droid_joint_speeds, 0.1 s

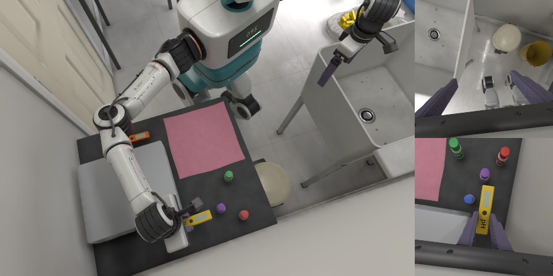R joints 127 71 -116 64 -74 100 -75, 454 -550 110, 7 16 -98, 93 -37 1, 27. L joints 125 34 -98 97 -60 98 -116, 418 140 176, 0 0 -100, 0 -100 0, 128. Torso joints 265. Base. Camera 539 -523 921, -28 23 -93, 66 75 -2

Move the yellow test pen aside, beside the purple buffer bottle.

[0.56, 0.18, -0.25, 0.93, 0.07, 0.01, 1.41, 0.87, 0.00, -0.01, 0.00, -0.01, 0.00, 0.00, 0.00, 0.00, -0.001, 0.000, 0.000, 0.00]
